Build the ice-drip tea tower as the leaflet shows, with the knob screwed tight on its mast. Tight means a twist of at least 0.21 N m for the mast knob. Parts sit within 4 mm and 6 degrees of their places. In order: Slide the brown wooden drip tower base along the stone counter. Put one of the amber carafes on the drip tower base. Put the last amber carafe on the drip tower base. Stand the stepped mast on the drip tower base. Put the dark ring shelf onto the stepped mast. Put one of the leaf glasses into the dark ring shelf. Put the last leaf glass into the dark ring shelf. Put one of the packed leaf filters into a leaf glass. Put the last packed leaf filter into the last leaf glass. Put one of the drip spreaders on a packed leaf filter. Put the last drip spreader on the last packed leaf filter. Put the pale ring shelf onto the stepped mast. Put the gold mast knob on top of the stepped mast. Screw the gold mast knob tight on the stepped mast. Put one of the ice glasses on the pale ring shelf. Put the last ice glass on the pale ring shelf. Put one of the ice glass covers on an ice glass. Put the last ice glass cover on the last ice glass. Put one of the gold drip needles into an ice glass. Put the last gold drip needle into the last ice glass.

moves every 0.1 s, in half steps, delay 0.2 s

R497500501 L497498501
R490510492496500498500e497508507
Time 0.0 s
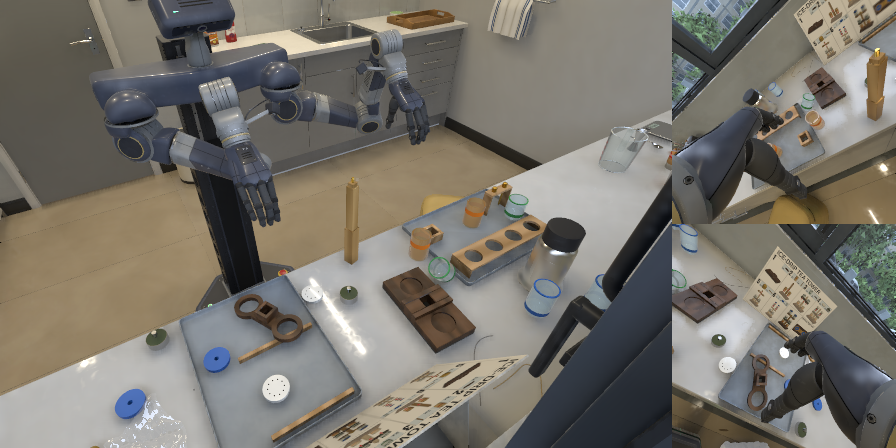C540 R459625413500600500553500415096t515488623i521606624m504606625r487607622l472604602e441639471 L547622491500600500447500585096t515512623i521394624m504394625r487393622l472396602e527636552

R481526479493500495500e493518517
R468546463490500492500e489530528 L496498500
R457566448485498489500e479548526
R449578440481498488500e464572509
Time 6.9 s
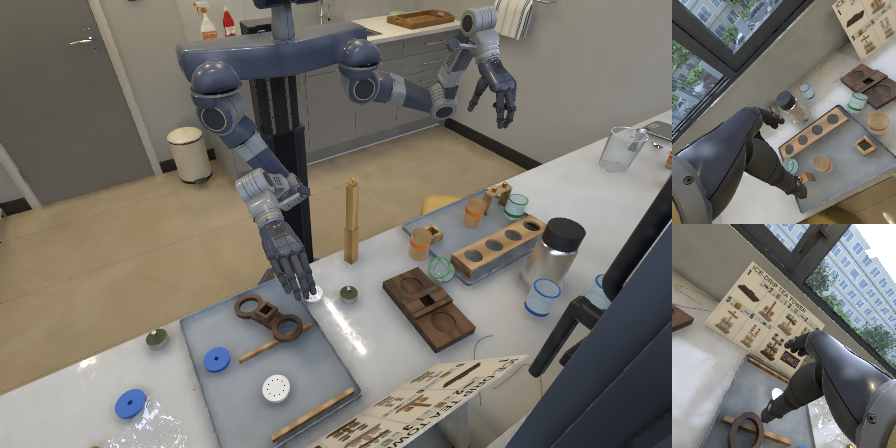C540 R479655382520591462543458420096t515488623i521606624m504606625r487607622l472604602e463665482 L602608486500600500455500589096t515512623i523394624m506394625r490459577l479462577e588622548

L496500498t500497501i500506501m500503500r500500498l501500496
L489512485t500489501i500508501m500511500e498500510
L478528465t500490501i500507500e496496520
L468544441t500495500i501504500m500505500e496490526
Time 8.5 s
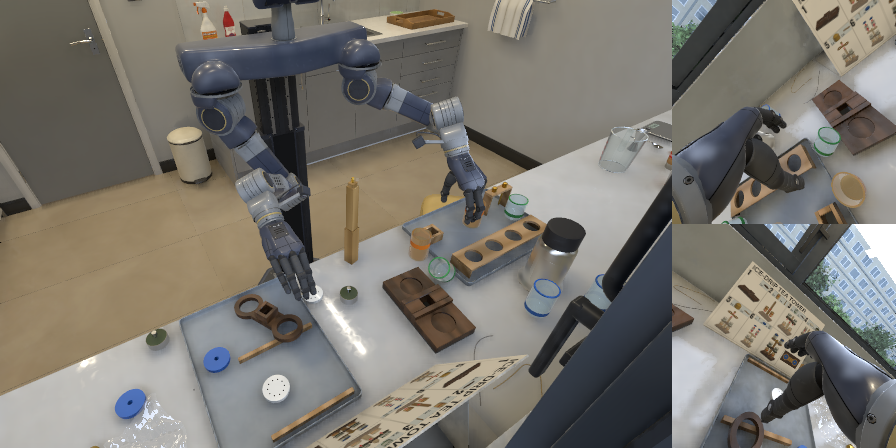C540 R479655382520591462543458420096t515488623i521606624m504606625r487607622l472604602e463665482 L575652431500600500455500589082t515502624i523405625m506405625r490460566l479461559e585633521

L453572409e470514425
L454570412e470508427
L456564417e464510429
L465552433e467508443
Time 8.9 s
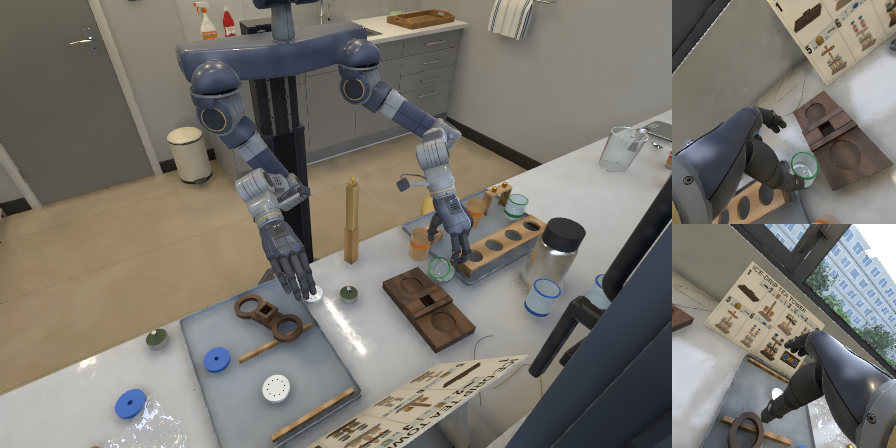C540 R479654382520591462543458420096t515488623i521606624m504606625r487607622l472604602e463665482 L564668411500600500455500589082t515502624i523405625m506405625r490460566l479461559e579636505

L476536453
L488516478
hold
hold
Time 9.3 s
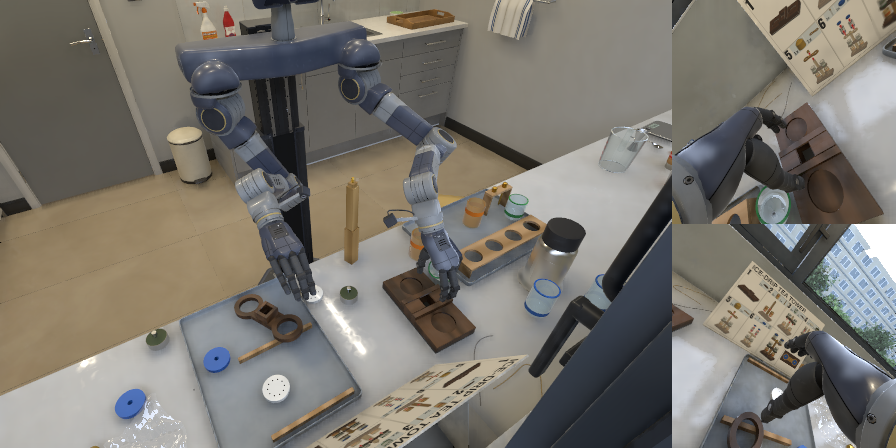C540 R479655382520591462542458420096t515488623i521606624m504606625r487607622l472604602e463665482 L557678398500600500455500589082t515502624i523405625m506405625r490460566l479461559e573637496

hold
L500500500
L499508502
L497526503
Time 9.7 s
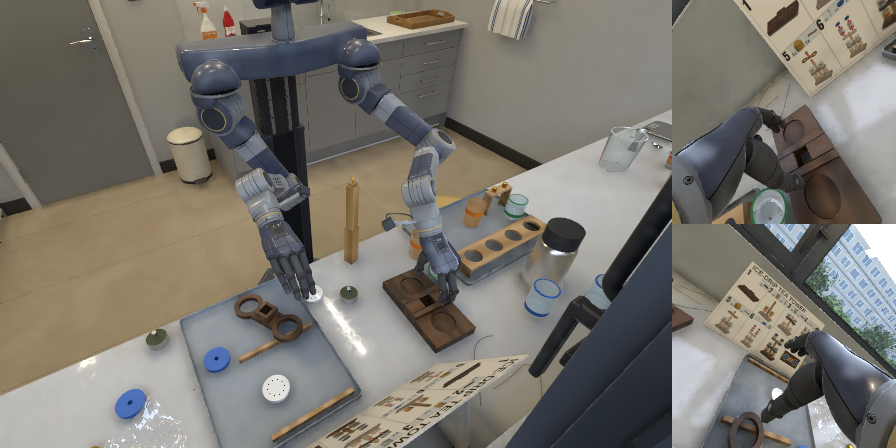C540 R479655382520591462543458420096t515488623i521606624m504606625r487607622l472604602e463665482 L557678398500600499455501589082t515502624i523405625m506405625r490460566l479461559e573637496

L497538503
L497542501
L497542501t500492500i500508500m500508500
L499540502t500488500i500513500m500512500
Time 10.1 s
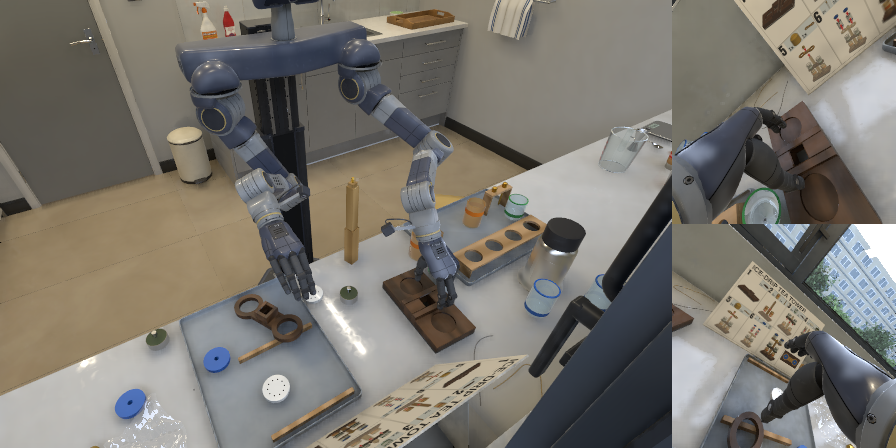C540 R479655382520591462543458420096t515488623i521606624m504606625r487607622l472604602e463665482 L557685398500600499455501589082t515502624i523405625m506405625r490460566l479461559e572640497

L499530502t500488500i500513500m500512500e496506500
L499512502500498500500t500489500i500511500m500511500
L499500502t500501500i500505500m500505500
Lt500501500i501500500m500501500
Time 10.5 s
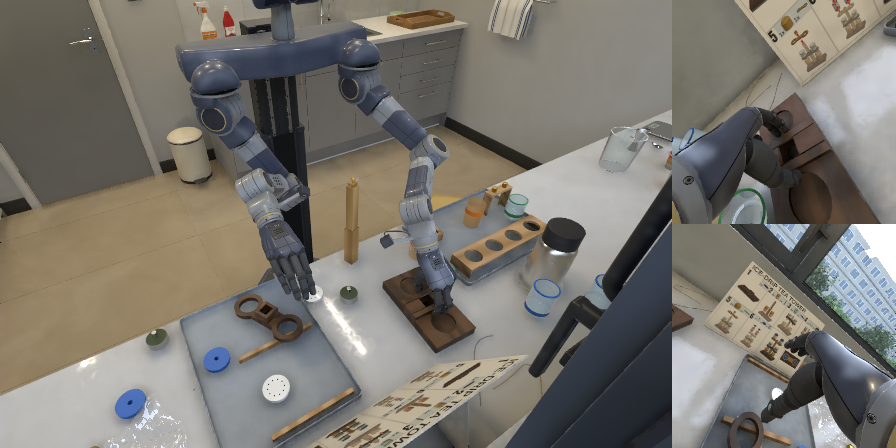C540 R479655382520591462543458420096t515488623i521606624m504606625r487607622l472604602e463665482 L557693398500600499455500589058t515491624i523418625m506417625r490460566l479461559e570642497

Lt500487499i500506499m500506498r500500499l500499499
Lt501471496i499512498m500512497r500500497l501500498
Lt503461491i498518497m500518495l501500497
Li498518497m500519495r500500497l501500497
Lt503462491i498520497m499521495r500500497
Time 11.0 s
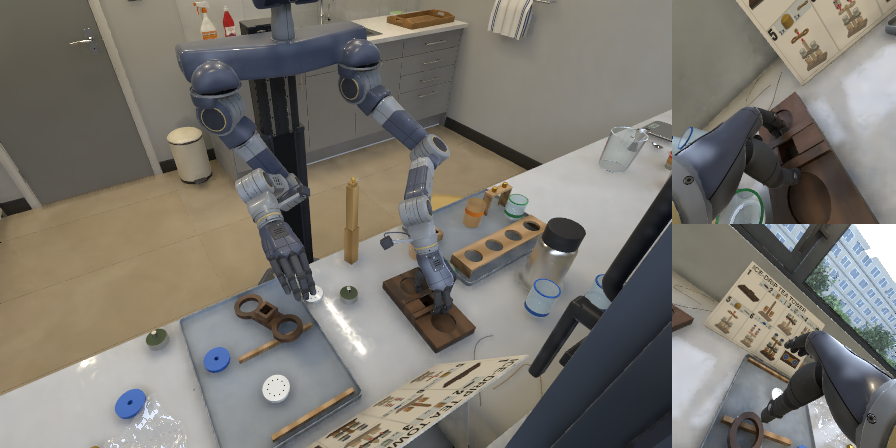C540 R479655382520591462543458420096t515488623i521606624m504606625r487607622l472604602e463665482 L557692398500600499454500589055t515490624i524420625m506418625r490460564l479461558e570642497

Lm499522494r500500497l500500498
Lt503464492i498519497m499521495r500500497l500500498
Lt503466493i499518497m500520495l500499498
L497498503t503469494i499516498m500518496r500499497l500499498
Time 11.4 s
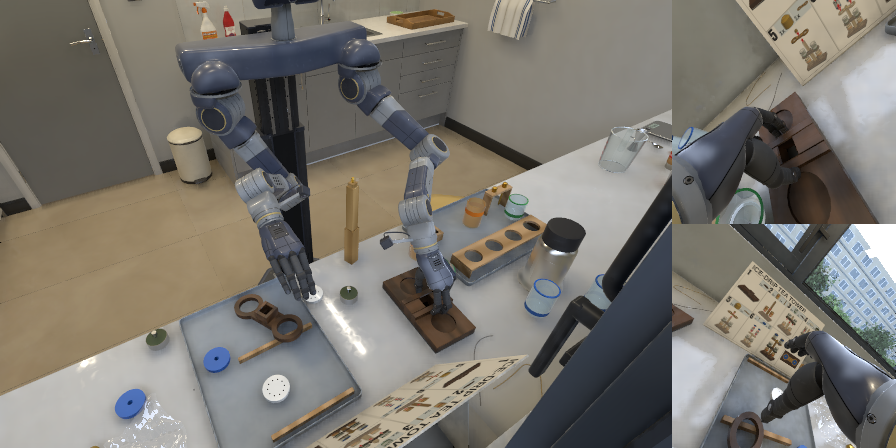C540 R479655382520591462543458420096t515488623i521606624m504606625r487607622l472604602e463665482 L557692398500600499454501589055t515489624i524420625m506418626r490460560l479461555e570642497

Lt502471495i499515498m500517496l500499498
Lt502473495i498514498m500516496
Lt502474496r499499499l500499499
L495498502t502475496
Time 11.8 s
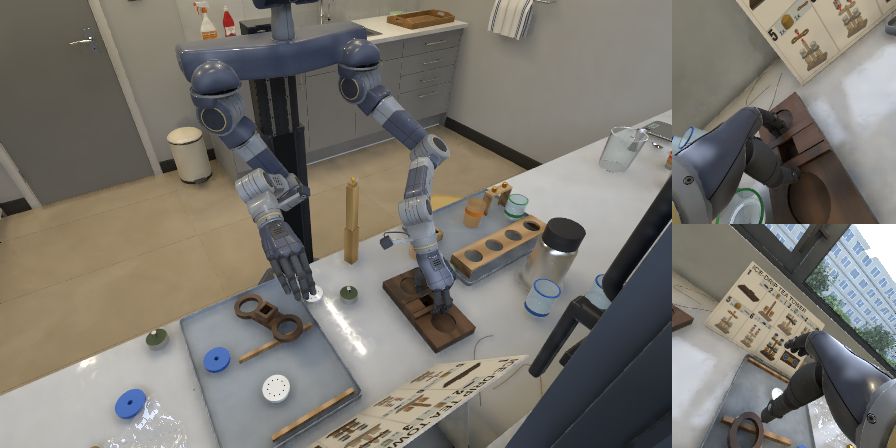C540 R479655382520591462543458420096t515488623i521606624m504606625r487607622l472604602e463665482 L557692398500600499454501589055t515489624i524420625m506418626r490459557l478459552e570642498

L479498498t502473496r500499499l500499499
L460498492500502500500t502472495i499515498m500517496r500498499
L444496488499514502500t504471495i499516498
L439496486501528503500t507469494i500517497m500518495
L450496486500534500500
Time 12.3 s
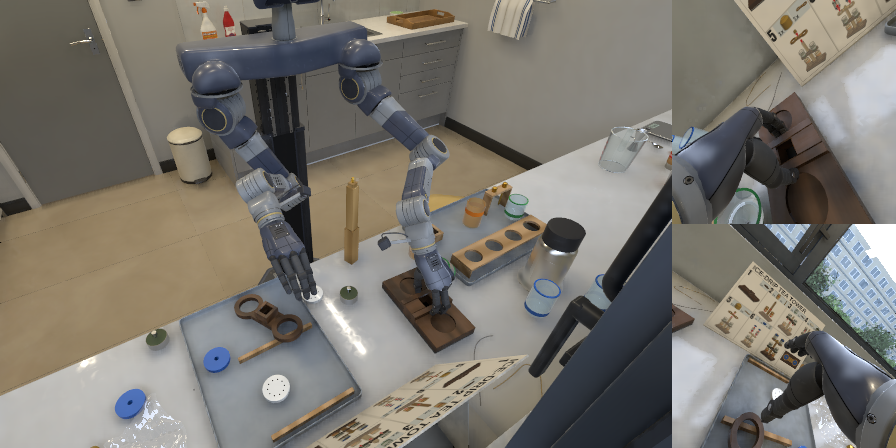C540 R480655382519591462543458420096t515488623i521606624m504606625r487607622l472604602e463665482 L554692397501600499455501589055t512489624i523420625m506418626r490457556l478458551e569643496

L459496489500536500500
L464496492499536502500e506486492
L466496493499538502500t501468493
L466496493499538502500
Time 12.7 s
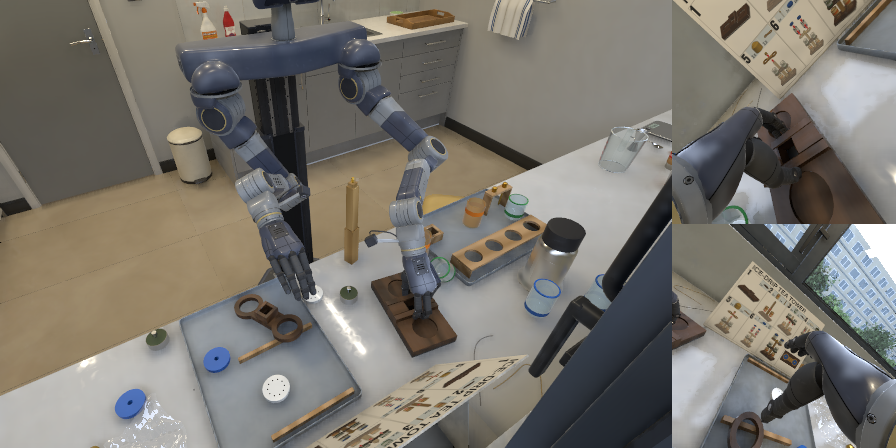C540 R479655382520591462543458420096t515488623i521606624m504606625r487607622l472604602e463665482 L545692395501600500477500597055t518490625i523420625m506419626r490457556l478458551e569641494

L464496492499538502500t496467493
L464496492500538500500
L465496490500540500500t493468494
L467496491499540502500t491468494
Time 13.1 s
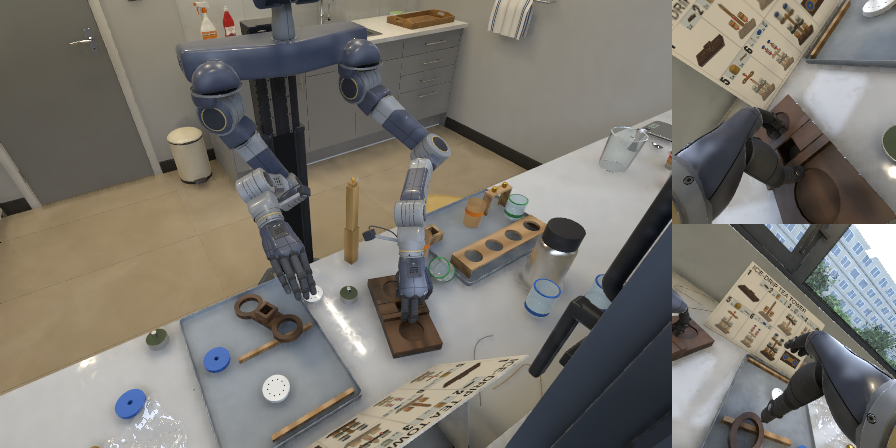C540 R479655382520591462543458420096t515488623i521606624m504606625r487607622l472604602e463665482 L540692393500600500502500600055t522490624i522420625m505420625r490457556l478458551e569639492

L466496493499540502500t492468494i501517498m501514497
L464496492499540502500t493464493e491488479
L463496491499540502500t493459491i501520497m501515496e490488476
L464496494500540500500t493458490i501521496m501516495
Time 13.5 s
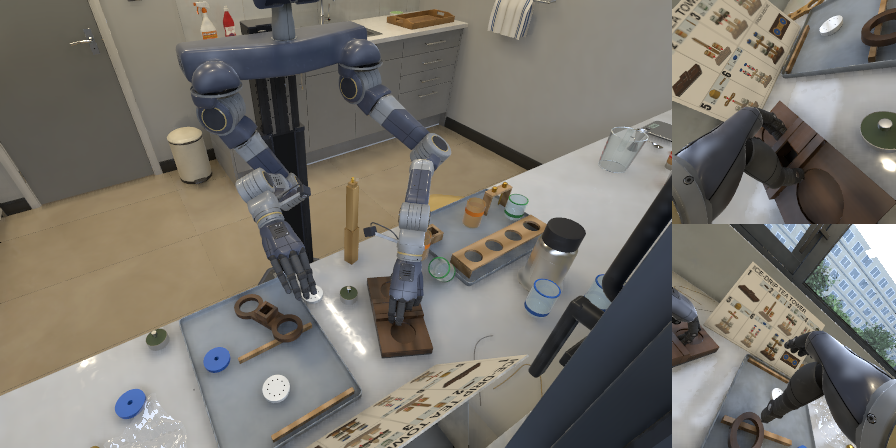C540 R480654382520591462543458420096t515488623i521606624m504606625r487607622l472604602e463665482 L535692392500600500528500596058t519493625i522419626m505421625r490457556l478458551e568637489

L466498494500540500500i501522496
L472498495500542500500t491458490i502522496
L477498499500542500500t489457489
L485498500500542500500
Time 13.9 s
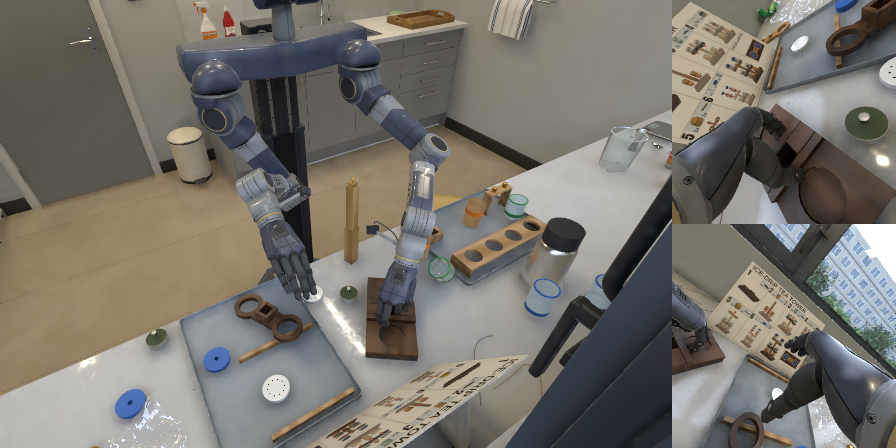C540 R479655382520591462543458420096t515488623i521606624m504606625r487607622l472604602e463665482 L530692390500600500551500586058t521493625i521418626m505421625r490457556l478458551e566636485

L490498502502544501500t486457489
L494498504502542501500t484458489
L497498503500536500500t483458489
L498496504500524500500t488460490i502522496
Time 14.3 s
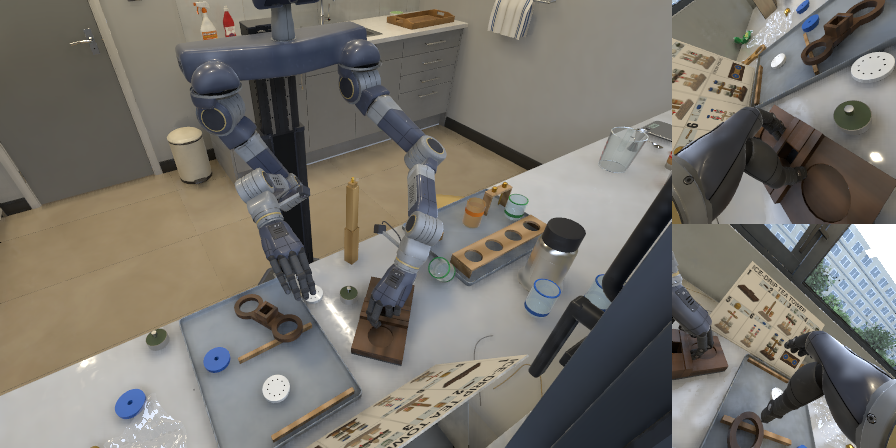C540 R479655382520591462542458420096t515488623i521606624m504606625r487607622l472604602e463665482 L527692390500600500572500569058t520492625i521418626m506420625r490457556l478458551e562635481

L498496504500514500500
Lt490462491i502521497
hold
Lt496470495i500516498m500514497
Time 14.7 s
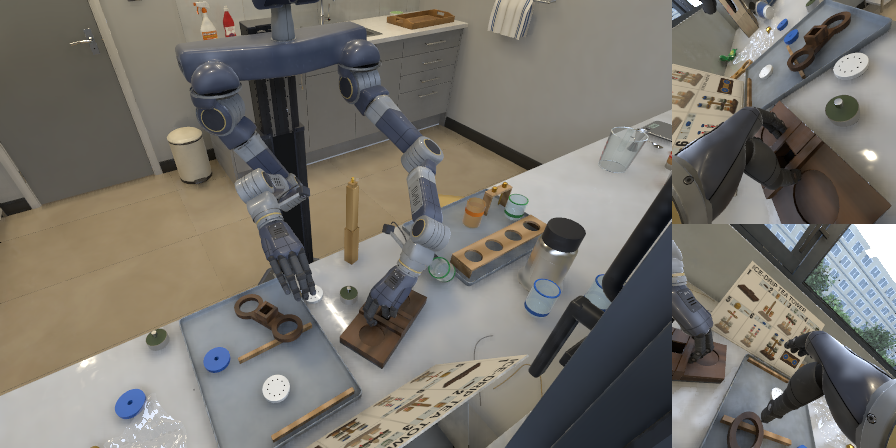C540 R479655382520591462542458420096t515488623i521606624m504606625r487607622l472604602e463665482 L527692390499600499580501561058t514492624i523418626m507419626r490457556l478458551e560635479

Lt497488499i501506499m500505499
Lt500501500i500499500m500499500
Lt499502500i500498500m500498500
Lt499503500i500497500m500496500
Lt499504500i500496500m500495500
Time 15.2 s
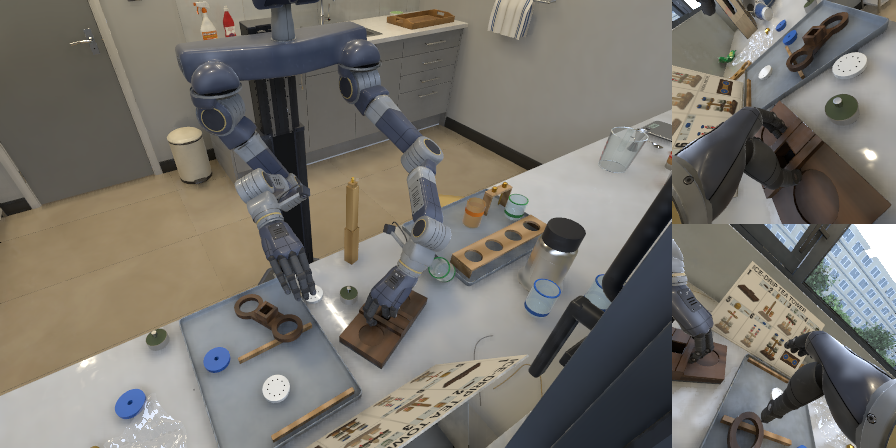C540 R479655382520591462543458420096t515488623i521606624m504606625r487607622l472604602e463665482 L527692390499600499580501559062t515494624i523416626m507418626r490457556l478458551e560634479

L499496502t500508500i500490500m500490500r500501502l500501501
L499478502t500505500i501493500m500492500r500502506l501502505
L502456505500498500500t501501500i501498500r500501504l500502504e517478501
L528454527501482498500i501501500r500503504l501502504
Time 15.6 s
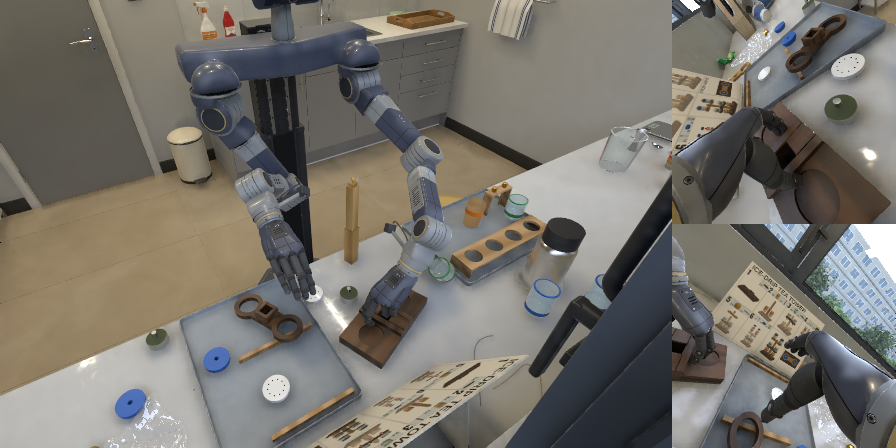C540 R479655382520591462542458420096t515488623i521606624m504606625r487607622l472604602e463665482 L527690390499600499581501559078t514501624i523407626m507408626r490458558l478460553e560634479

L558464554500464500500i500499500r500501503l500500503
L577468575501452503500i500499500l501500502
L587464582502444501500r500500502l501500502e566508607
L589462584500442500500r500500502l500500502e554502609
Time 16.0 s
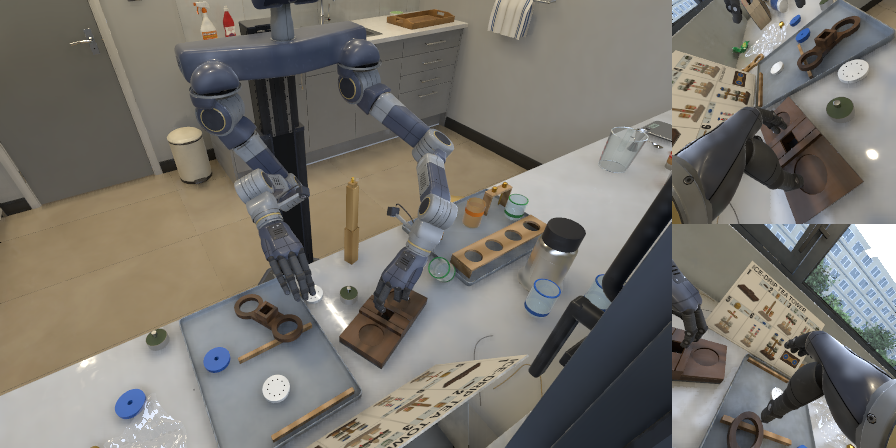C540 R479655382520591463543458420096t515488623i521606624m504606625r487607622l472604602e463665482 L538681399500600500565501576078t515500624i524407626m507407626r490460563l478461557e573634493

L587462583500442500500r500500502l500500502e540504607
L585468587502442501500r500500502e527504602
L585474592502442501500e516506602
L585480593503442499500e504510599
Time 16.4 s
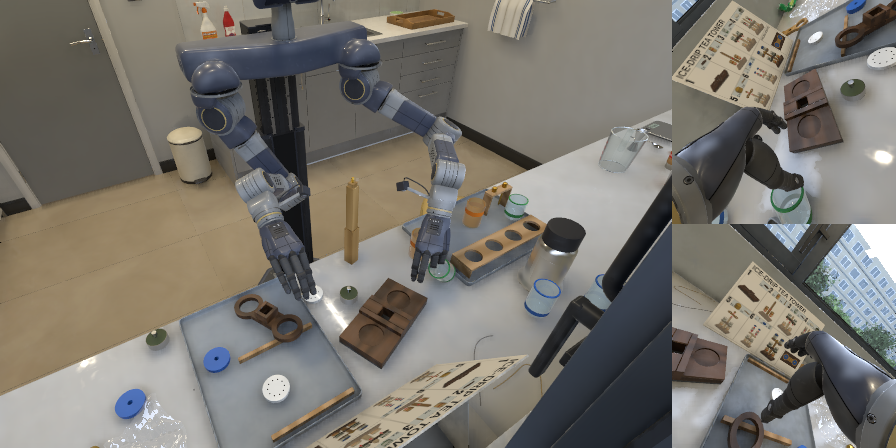C540 R479655382520591462543458420096t515488623i521606624m504606625r487607622l472604602e463665482 L558674418499600499526501597078t515500624i524407626m507407626r490460566l478461559e583635518

L583486597503442499500e493512595
L580490600502442501500e483516593
L577496601502442501500e476518590
L576500603503442499500e469518580
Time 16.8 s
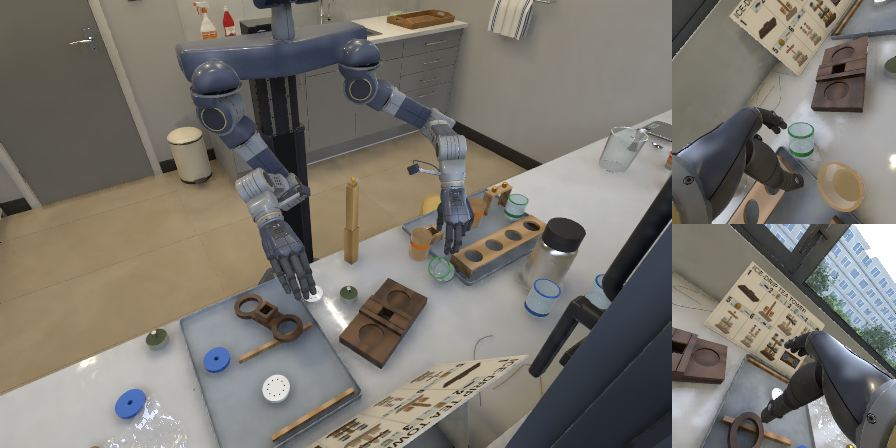C540 R479655382520591462543458420096t515488623i521606624m504606625r487607622l472604602e463665482 L577670439499600499481501598078t515500624i524407626m507407626r490460566l479461560e582638541

L576500605503442499500e465516574
L576500605503442499500e464514567
L576500605502442501500e462512556
L575500600502444501500e466510546
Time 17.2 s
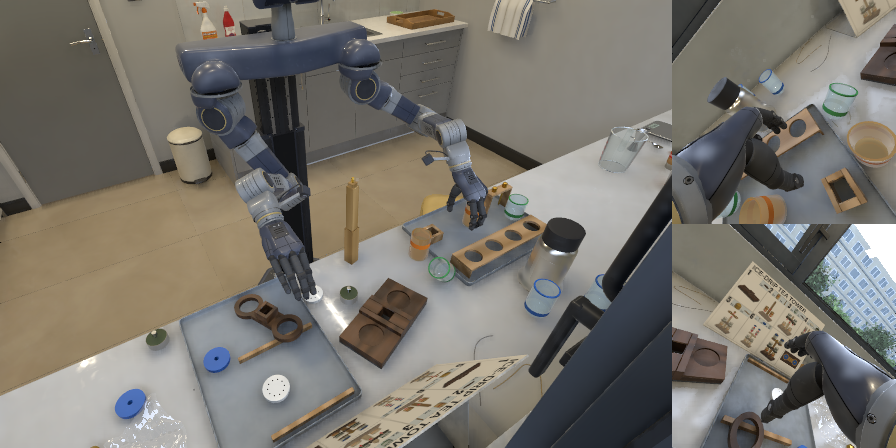C540 R479655382520591462543458420096t515488623i521606624m504606625r487607622l472604602e463665482 L594670461500600499441501581078t515500624i524407626m507407626r490460566l479461560e574643558

L569500594503448499500e470506535
L555500577503458499500e479504524
L536500554502470501500e488500514
L518500529502484501500
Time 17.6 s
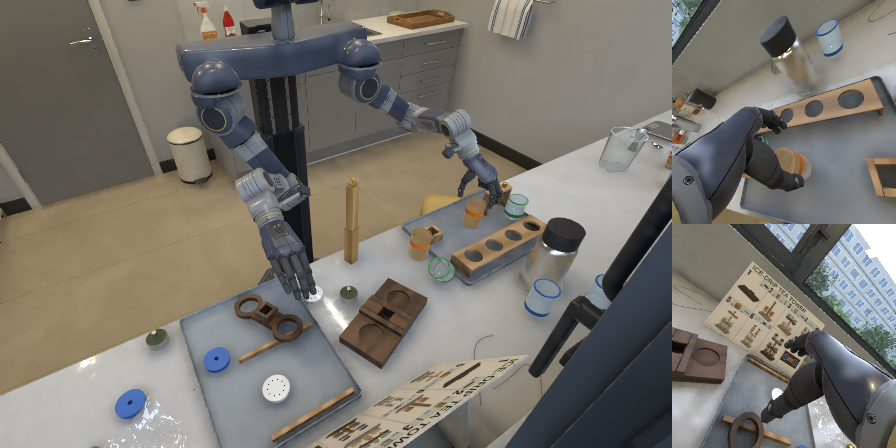C540 R479654382520591462543458420096t515488623i521606624m504606625r487607622l472604602e463665482 L609670481500600499415501553078t515500624i524407626m507407626r490460566l479461560e567644567

hold
hold
hold
hold
L498514499
